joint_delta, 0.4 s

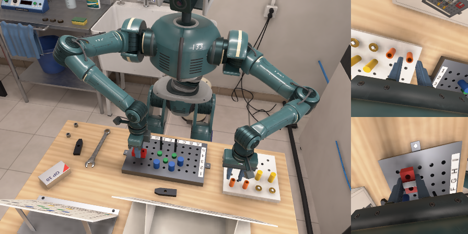R joints 109 27 -126 110 -83 59 -14, 407 -107 46, 1 0 -100, -100 -1 -1, 28. L joints 75 54 -81 102 -99 89 -132, 460 265 58, 0 0 -100, 2 -100 0, 31. Torso joints 420. Base. Camera 1059 107 874, -72 -9 -68, -16 99 5

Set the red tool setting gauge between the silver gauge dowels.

R486488480491485475512472 L500501500501500500500500
